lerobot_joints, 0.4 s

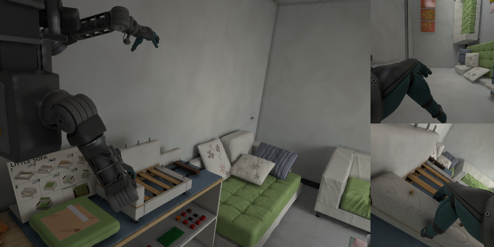R joints 16 22 -51 103 -6 -78 66, 475 -73 200, 0 4 -100, 98 -19 -1, 73, tips 15 2 124, 21 91 125, 5 90 125, -13 91 122. L joints 133 -8 -84 68 57 -89 19, 530 -138 911, 67 51 -54, -71 65 -27, 96, tips 15 12 123, 21 -106 124, 4 -106 125, -13 -107 122. Torso joints 584. Base. Camera -463 -864 864, 87 42 -25, 45 -89 9
{"right_j1.pos": 16.3, "right_j2.pos": 22.1, "right_j3.pos": -51.3, "right_j4.pos": 103.5, "right_j5.pos": -5.5, "right_j6.pos": -77.9, "right_j7.pos": 65.9, "right_grip.pos": 76, "right_thumb_x.pos": 15.1, "right_thumb_y.pos": 2.3, "right_thumb_z.pos": 124.4, "right_index_x.pos": 21.0, "right_index_y.pos": 90.9, "right_index_z.pos": 125.3, "right_middle_x.pos": 4.5, "right_middle_y.pos": 90.1, "right_middle_z.pos": 125.1, "right_ring_x.pos": -12.7, "right_ring_y.pos": 90.6, "right_ring_z.pos": 121.7, "left_j1.pos": 133.3, "left_j2.pos": -8.4, "left_j3.pos": -83.7, "left_j4.pos": 67.6, "left_j5.pos": 57.4, "left_j6.pos": -88.8, "left_j7.pos": 19.5, "left_grip.pos": 100, "left_thumb_x.pos": 15.1, "left_thumb_y.pos": 12.0, "left_thumb_z.pos": 123.1, "left_index_x.pos": 21.1, "left_index_y.pos": -105.7, "left_index_z.pos": 124.2, "left_middle_x.pos": 4.0, "left_middle_y.pos": -106.2, "left_middle_z.pos": 125.3, "left_ring_x.pos": -12.5, "left_ring_y.pos": -106.9, "left_ring_z.pos": 121.5, "t1.pos": 584.4, "forward.pos": 0.0, "left.pos": 0.0, "turn_left.pos": 0.0}

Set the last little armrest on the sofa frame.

{"right_j1.pos": 17.1, "right_j2.pos": 22.6, "right_j3.pos": -51.3, "right_j4.pos": 105.4, "right_j5.pos": -4.5, "right_j6.pos": -79.9, "right_j7.pos": 65.7, "right_grip.pos": 75, "right_thumb_x.pos": 15.2, "right_thumb_y.pos": 3.3, "right_thumb_z.pos": 124.4, "right_index_x.pos": 21.3, "right_index_y.pos": 90.5, "right_index_z.pos": 125.2, "right_middle_x.pos": 3.7, "right_middle_y.pos": 90.3, "right_middle_z.pos": 124.8, "right_ring_x.pos": -12.7, "right_ring_y.pos": 91.2, "right_ring_z.pos": 121.6, "left_j1.pos": 133.3, "left_j2.pos": -8.4, "left_j3.pos": -83.7, "left_j4.pos": 67.6, "left_j5.pos": 57.4, "left_j6.pos": -88.8, "left_j7.pos": 19.5, "left_grip.pos": 100, "left_thumb_x.pos": 15.0, "left_thumb_y.pos": 12.0, "left_thumb_z.pos": 123.1, "left_index_x.pos": 21.1, "left_index_y.pos": -105.7, "left_index_z.pos": 124.2, "left_middle_x.pos": 4.0, "left_middle_y.pos": -106.2, "left_middle_z.pos": 125.3, "left_ring_x.pos": -12.6, "left_ring_y.pos": -106.9, "left_ring_z.pos": 121.5, "t1.pos": 584.5, "forward.pos": 0.0, "left.pos": 0.0, "turn_left.pos": 0.0}
